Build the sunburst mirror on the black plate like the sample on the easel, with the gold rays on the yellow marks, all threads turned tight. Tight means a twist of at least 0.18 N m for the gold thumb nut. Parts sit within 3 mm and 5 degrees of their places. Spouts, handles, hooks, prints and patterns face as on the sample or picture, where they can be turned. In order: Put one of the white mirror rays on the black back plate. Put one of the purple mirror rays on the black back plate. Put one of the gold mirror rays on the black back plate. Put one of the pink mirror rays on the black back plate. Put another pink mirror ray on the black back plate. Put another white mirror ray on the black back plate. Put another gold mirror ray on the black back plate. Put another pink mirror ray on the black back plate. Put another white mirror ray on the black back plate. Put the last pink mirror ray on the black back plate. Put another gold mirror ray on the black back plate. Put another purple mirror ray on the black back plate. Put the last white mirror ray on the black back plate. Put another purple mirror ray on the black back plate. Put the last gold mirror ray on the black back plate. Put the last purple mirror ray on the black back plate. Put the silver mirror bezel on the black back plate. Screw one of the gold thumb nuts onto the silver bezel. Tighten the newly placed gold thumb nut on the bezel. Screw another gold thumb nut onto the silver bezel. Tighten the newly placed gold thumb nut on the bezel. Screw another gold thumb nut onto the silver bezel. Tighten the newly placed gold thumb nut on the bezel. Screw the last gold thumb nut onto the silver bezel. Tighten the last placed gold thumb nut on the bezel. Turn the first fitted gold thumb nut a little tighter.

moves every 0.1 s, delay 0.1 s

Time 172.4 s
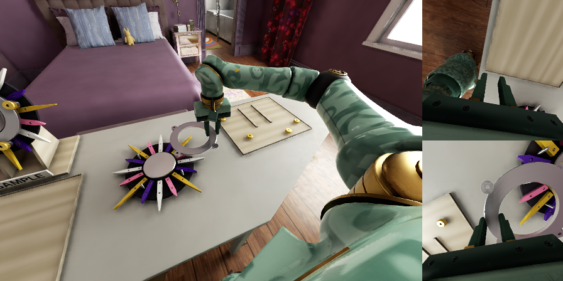C546 R495596350501600500404501474026e566546340 L405578243500600499463501593024e378541178 E463546

R450502468500493501500
R455505470499493502500
R464508476499494502500
R474509483500495501500
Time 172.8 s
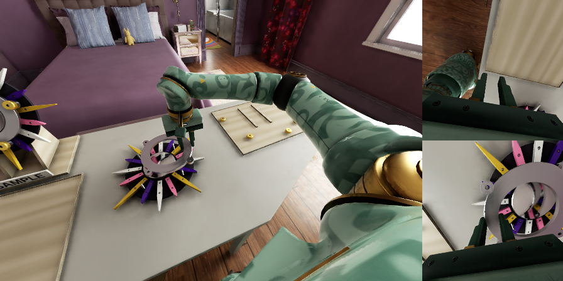C546 R476599337501600500407501464026e547549341 L405578243500600499463501593024e378541178 E463546

R485507491500497501500
R493504496
R498501499500499502500
hold
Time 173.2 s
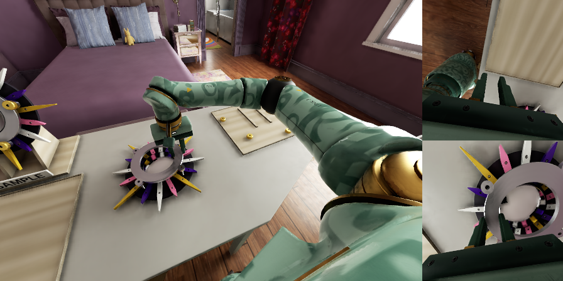C546 R471602335500600501408500461026e543550341 L405578243500600499463501593024e378541178 E463546

R501498499499500501500
R501498499
hold
hold
hold
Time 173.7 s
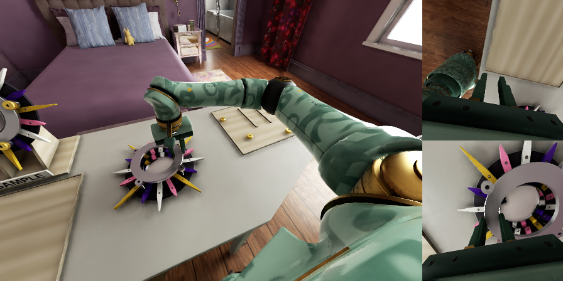C546 R471601335500600500408500461026e543550341 L405578243500600499463501593024e378541178 E463546

hold
hold
R500497499
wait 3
R500499501
R499499502
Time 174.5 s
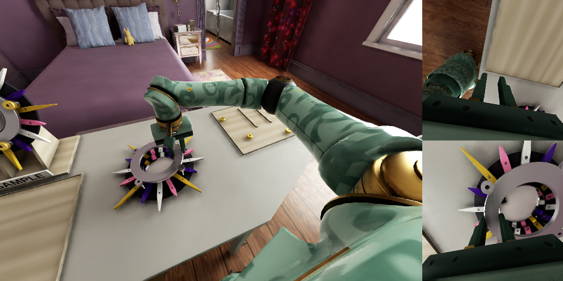C546 R471601335500600500408500461026e543550341 L405578243500600499463501593024e378541178 E463546

R499503502
R499506501
R499507500
R500505500
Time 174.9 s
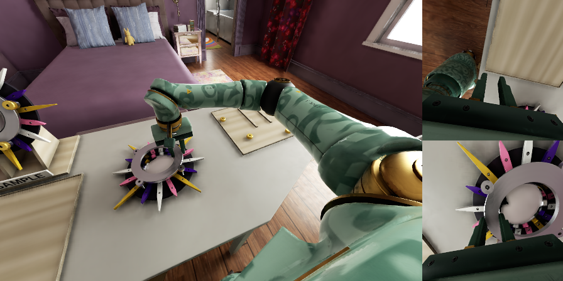C546 R471604336500600500408500461026e543552340 L405578243500600499463501593024e378541178 E463546

R500504500
R500504499
R500504499
R500505499
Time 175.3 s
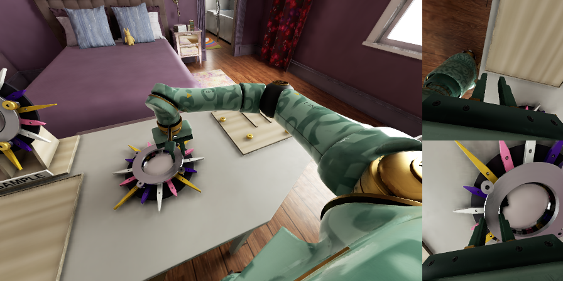C546 R471607336500600500408500461026e543553340 L405578243500600499463501593024e378541178 E463546

R500505500
R500504500
R500502500
R501501499
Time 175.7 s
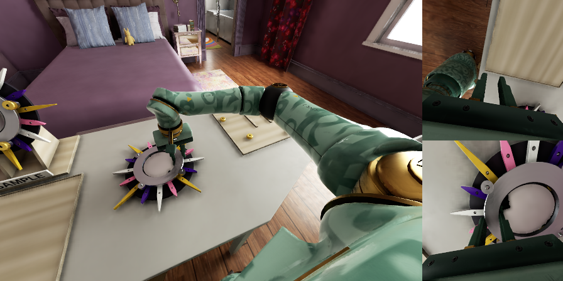C546 R471609336500600500408500461026e543554340 L405578243500600499463501593024e378541178 E463546

hold
hold
R501501499500499499510
hold
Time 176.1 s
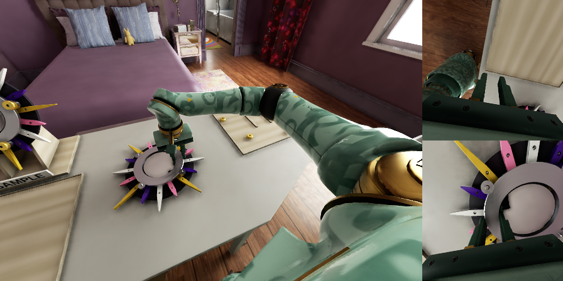C546 R471609336500600500408500461031e543554340 L405578243500600499463501593024e378541178 E463546

R500501499500500500500
hold
R500498499
R500492499
R502483502500497500500
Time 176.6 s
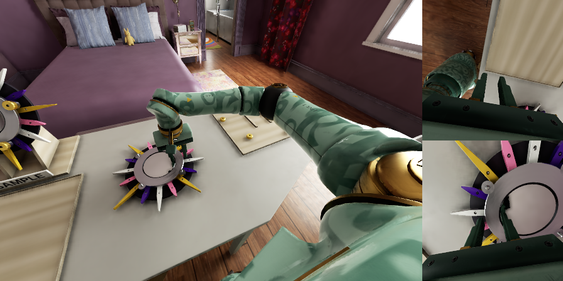C546 R471609335500600500408500461036e543554340 L405578243500600499463501593024e378541178 E463546

R506473508500491500500
R513473516500484500500
R521481526500475500500
R528490536500469500500
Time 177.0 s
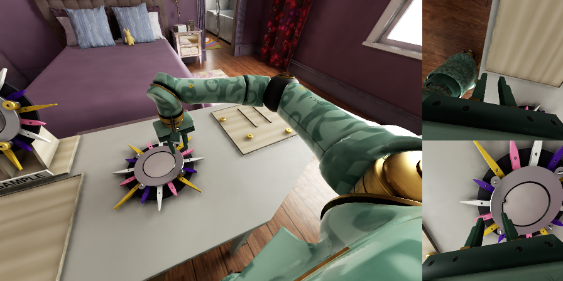C546 R475599341500600500417500445036e548545342 L405578243500600499463501593024e378541178 E463546

R533496543500468500500
R535499546500467500500
R536499547500466500500
R536499547501466500500
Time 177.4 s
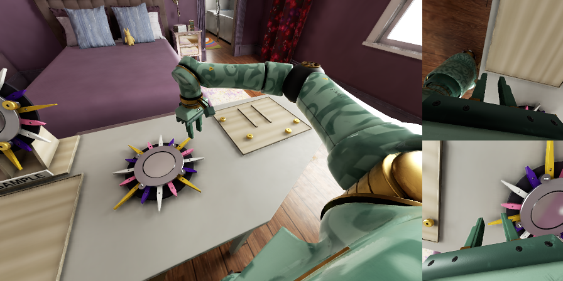C546 R489597360500600500453500412036e560541342 L405578243500600499463501593024e378541178 E463546

R536500547501467500500
R536503547500467499500
R536508546500467499500
R532511542501467500500
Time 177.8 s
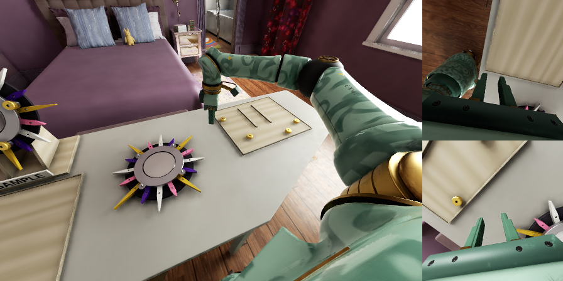C546 R504598381500600500501500400036e565539341 L405578243500600499463501593024e378541178 E463546

R528513536501467500500
R521513528501471499500
R513509518501479500500
R507505509500488500500
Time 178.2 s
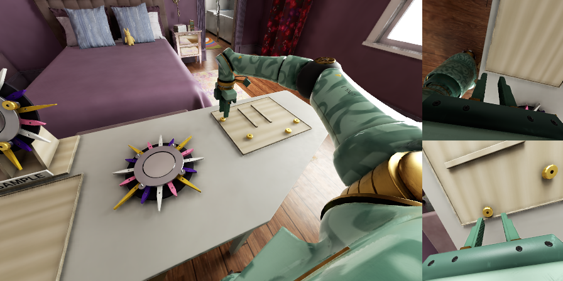C546 R515604395500600500544500410036e563540341 L405578243500600499463501593024e378541178 E463546

R503502503500495500500
hold
R499499499
hold
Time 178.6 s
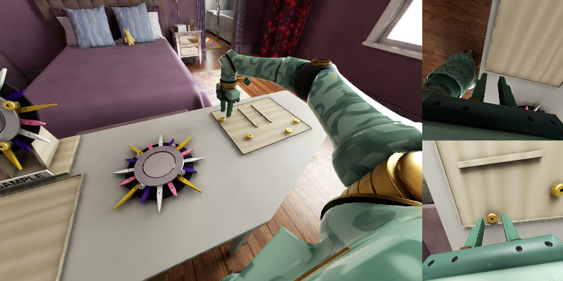C546 R517605397499600500551500414036e563540341 L405578243500600499463501593024e378541178 E463546

hold
R497502499
R495506498500500499500
R494510498
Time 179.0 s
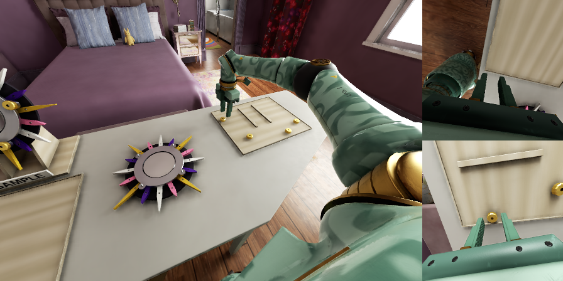C546 R516605397499600500551500414036e561541341 L405578243500600499463501593024e378541178 E463546

R494512499
R496511499
R498509499
R500506499
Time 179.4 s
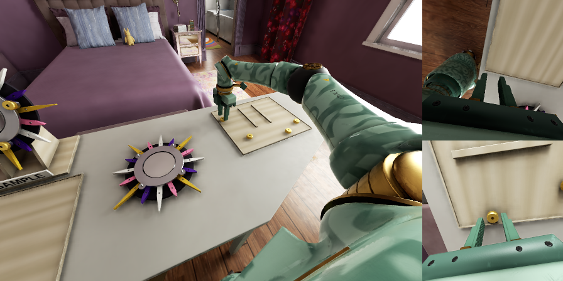C546 R513610396500600500551500414036e559543341 L405578243500600499463501593024e378541178 E463546

R500504499
hold
R501500500
R501500500500500500480
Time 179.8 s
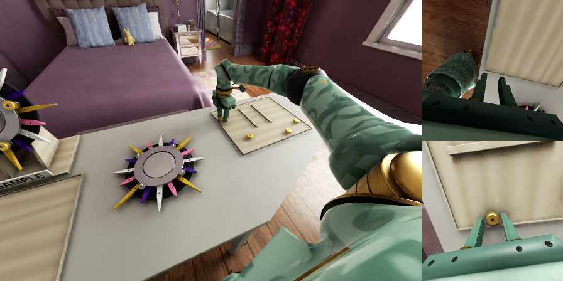C546 R513612396500600500551500414036e559544341 L405578243500600499463501593024e378541178 E463546

hold
hold
hold
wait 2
R500493499
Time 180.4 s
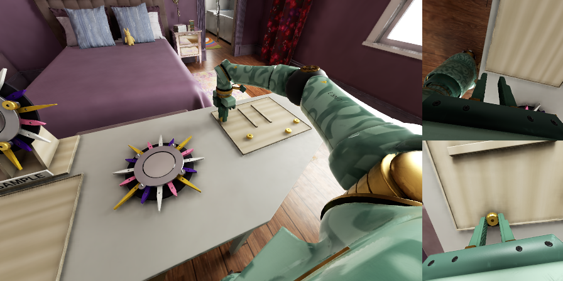C546 R513612396500600500551500414024e559544341 L405578243500600499463501593024e378541178 E463546

R499485499500499500500
R496475496500494500500
R490468490500487500500
R481471481500477500500
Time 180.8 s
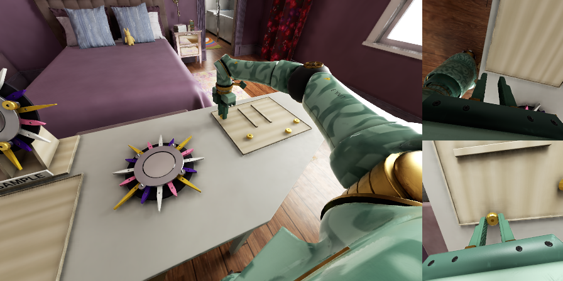C546 R512604395500600500556500417024e560539341 L405578243500600499463501593024e378541178 E463546

R471479473500469499500
R464489467499466499500
R459496463499465500500
R458499461499465501500
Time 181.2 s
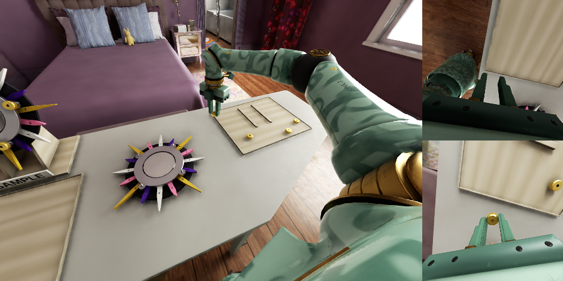C546 R499597383501600501588499452024e557535342 L405578243500600499463501593024e378541178 E463546

R457500460499464500500
R457500460500464500500
R458501461500465500500
R461503463499465500500
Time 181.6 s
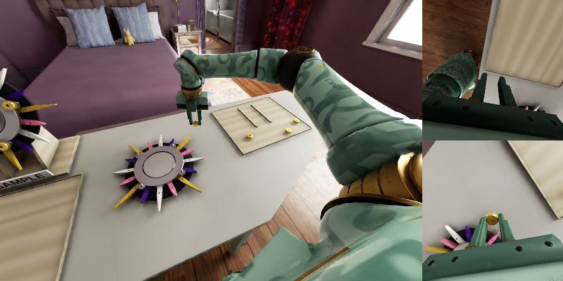C546 R480597365501600501600499505024e546534342 L405578243500600499463501593024e378541178 E463546

R464505466499465500500
R471507473499468501500
R479508481500473501500
R488506489500483500500
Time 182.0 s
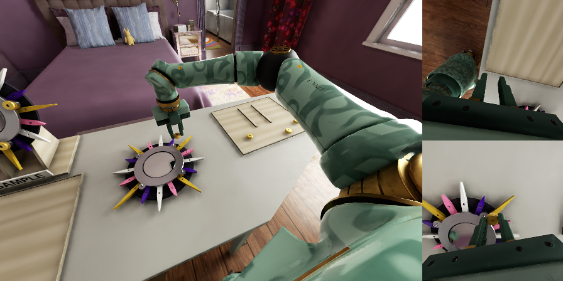C546 R465600352500600500585499552024e535534340 L405578243500600499463501593024e378541178 E463546

R495504495500492500500
hold
hold
hold
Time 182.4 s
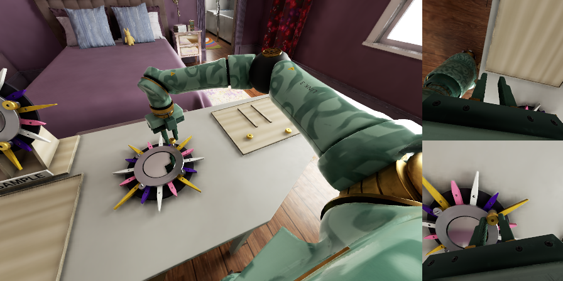C546 R463602350500600501578499562024e533535340 L405578243500600499463501593024e378541178 E463546

R500499499
hold
R500500499
R500501499499500500500
R500502499
R500502500
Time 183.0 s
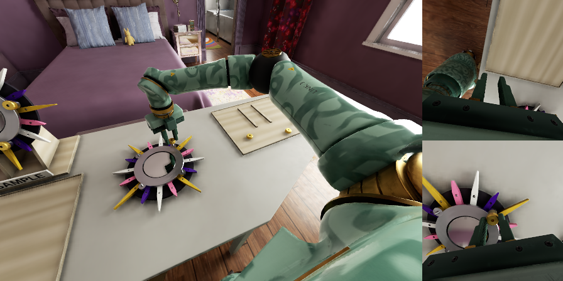C546 R463602350500600500578500562024e533535340 L405578243500600499463501593024e378541178 E463546

R501502500
R501503499
R501504499
R500505500
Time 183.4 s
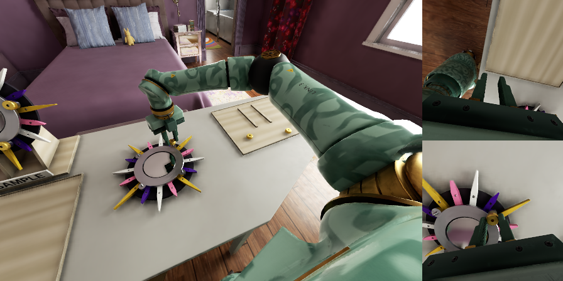C546 R463604350500600500578500562024e533536340 L405578243500600499463501593024e378541178 E463546

R500505500
R500503499
R500501499
hold
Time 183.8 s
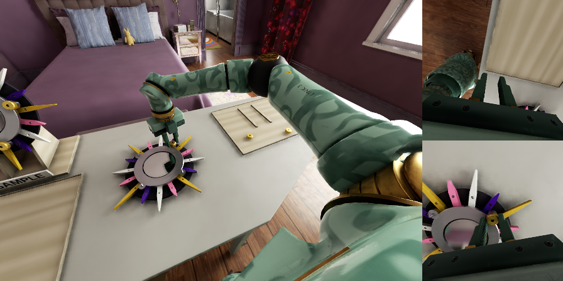C546 R463606350501600500578500562024e533537340 L405578243500600499463501593024e378541178 E463546

hold
R500501499500524501500
R500501499500548501500
R500501499500556500500e502511500
R500501499500557500500
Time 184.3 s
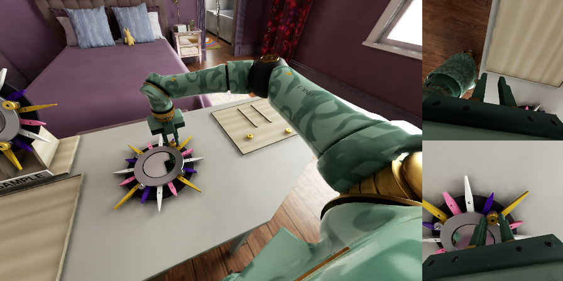C546 R463606350500600500598500521024e533539340 L405578243500600499463501593024e378541178 E463546

R500501499501557500500
R500501499501557500500
R500501499500557500500
R500501499500557500500
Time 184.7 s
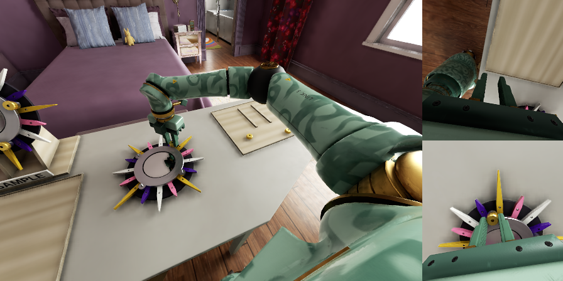C546 R463606350500600500580500440024e534543340 L405579243500600499463501593024e378541178 E463546

R500501499500558500500
R500501499500558500500e501513499
R500501499501557500500
R500501499501557500500
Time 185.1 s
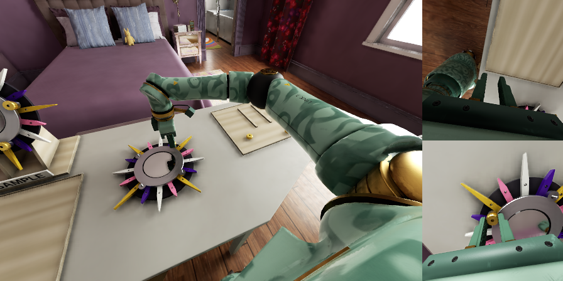C546 R463606350500600500506500400024e534547339 L405579243500600499463501593024e378541178 E463546

R500501499500557500500
R500501499501557500500
R500501499501557500500
R500501499501558500500e499514497
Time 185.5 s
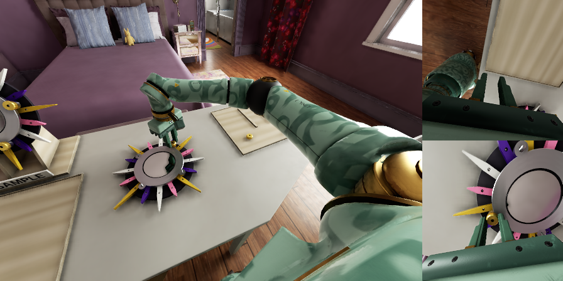C546 R463606350500600499429499430024e534551339 L405579243500600499463501593024e378541178 E463546

R500500499501558500500
R499501499500557500500
R499501499500557500500e498505498
R499501499500557500500e499500500
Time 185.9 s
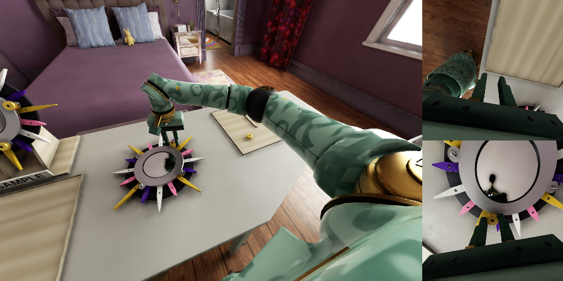C546 R463606350500600500400500508024e534556338 L405579243500600499463501593024e378541178 E463546

R500501499500557500500e499498501
R500501499500557500500
R500501499500557500500e499502499
R499501499500557500500e499499500
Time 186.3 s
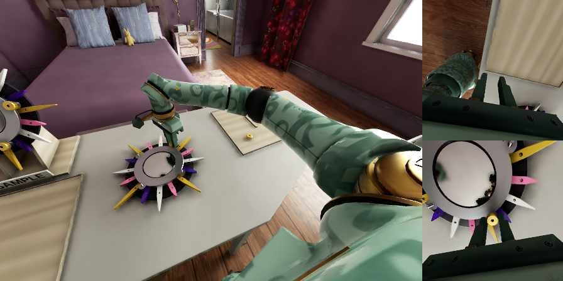C546 R463606350500600500441500581024e534556338 L405579243500600499463501593024e378541178 E463546

R499501499500557500500
R499501499500557500500
R499501499500558500500
R499500499500554501500
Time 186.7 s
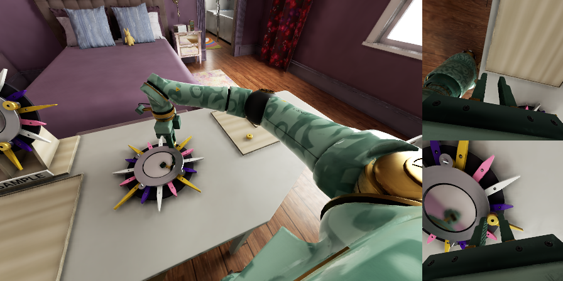C546 R463606350500600500523500597024e533559337 L405579243500600499463501593024e378541178 E463546

R499500500500533501500
R499500500500512500500
hold
hold
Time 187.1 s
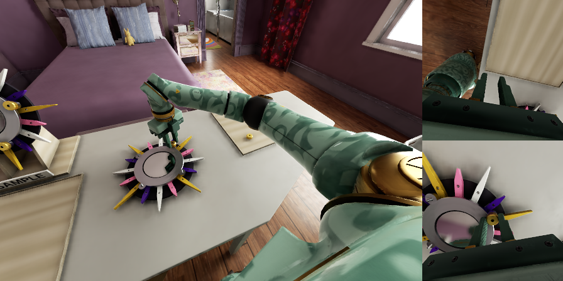C546 R463606350501600500560500580024e533560337 L405579243500600499463501593024e378541178 E463546

R499500500500500501510
hold
hold
hold
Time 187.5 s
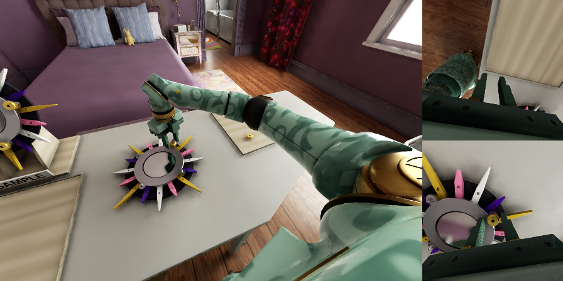C546 R463606350500600500560500580034e533561336 L405579243500600499463501593024e378541178 E463546

R501500499500496500500
R500500499500475500500
R500499500500452500500
R501499500500443500500
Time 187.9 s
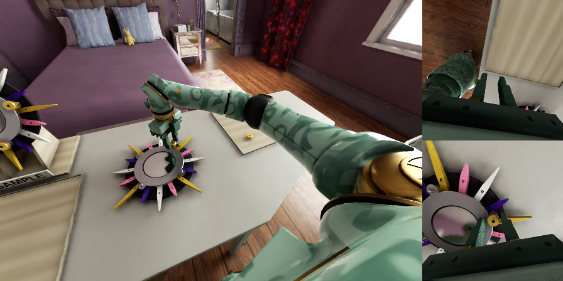C546 R462606350500600499526501596034e534558337 L405579243500600499463501593024e378541178 E463546

R501499499500441500500
R501499499500441500500
R500499500500441500500
R500499500500441500500
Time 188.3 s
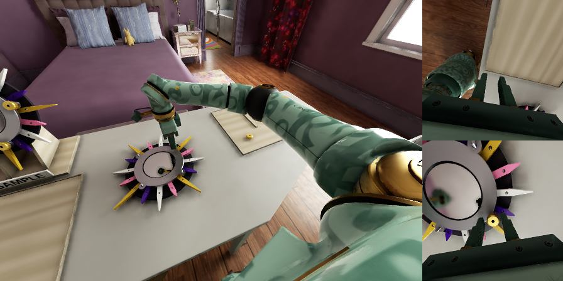C546 R463606350500600500441500581034e534553339 L405579243500600499463501593024e378541178 E463546

R501500500500441500500
R501500499500441500500
R500499499500441500500
R500499500500441500500
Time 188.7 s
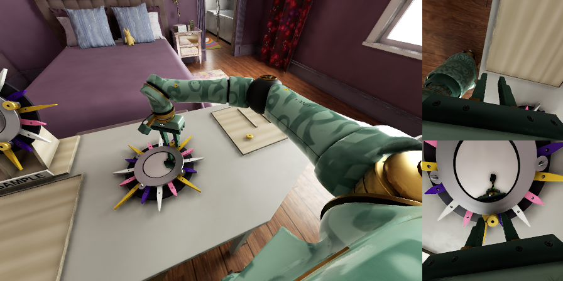C546 R463607350500600500400500504034e534548339 L405579243500600499463501593024e378541178 E463546

R500499500500441500500
R501499500500441500500
R501499499500441500500
R500499499499441500500
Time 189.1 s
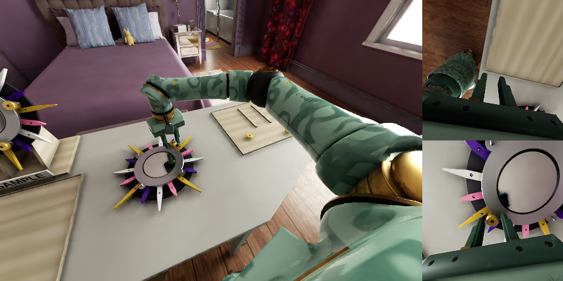C546 R463606350500600500434500425034e534543340 L405579243500600499463501593024e378541178 E463546

R500499500499441500500
R500500500500441501500
R501499500500441501500
R501499499500441500500
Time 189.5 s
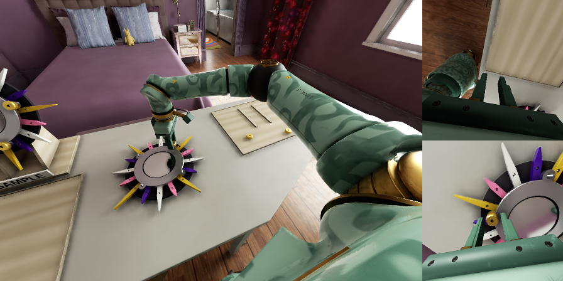C546 R463606350500600500518500402034e533539340 L405579243500600499463501593024e378541178 E463546

R500499499500441500500
R500500500500441500500
R501500500500441500500
R501499500500441500500
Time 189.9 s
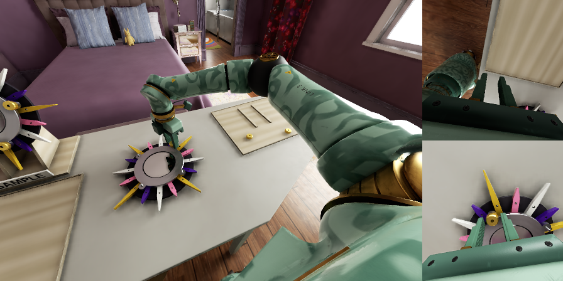C546 R463607350500600500588500452034e533536340 L405579243500600499463501593024e378541178 E463546

R500499499500441500500
R500499500500441500500
R501499500499441499500
R501499500500441499500
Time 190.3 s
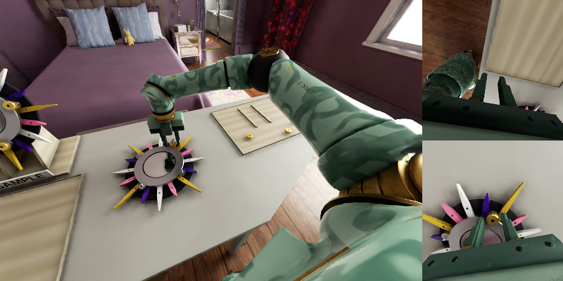C546 R463606350500600500592500539034e532533339 L405579243500600499463501593024e378541178 E463546

R500499499500445500481
R500500499500466500500
R500500500500488500500
hold
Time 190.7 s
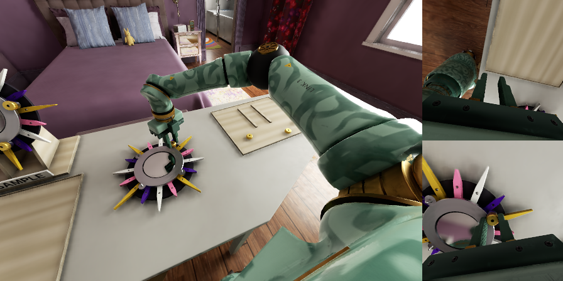C546 R463606350500600500560500580024e531532339 L405579243500600499463501593024e378541178 E463546

R500500499500504500500
R500500499500525500500
R500500499500548500500
R500500499500558500500
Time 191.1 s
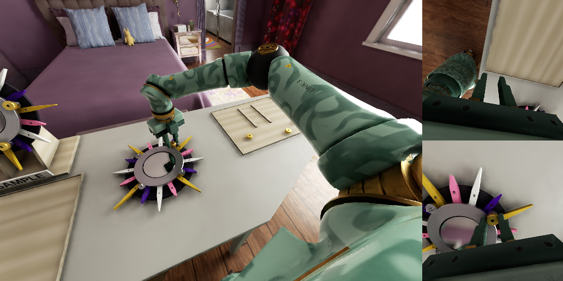C546 R463606350500600500585500553024e532533339 L405579243500600499463501593024e378541178 E463546

R500500500500559500500
R500500500500559500500e503509501
R500500500501559500500
R500500500501559500500
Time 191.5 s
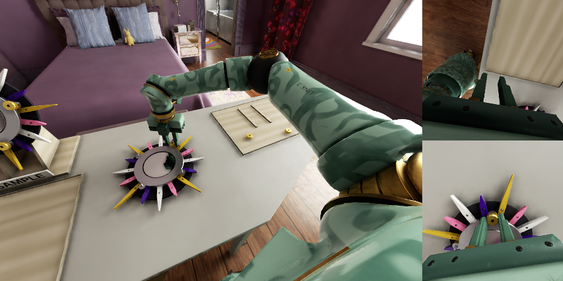C546 R462606350500600500595500467024e532536340 L405579243500600499463501593024e378541178 E463546

R501500500500559500500
R501500500500559500500
R501500499500559500500
R501500499500559500500
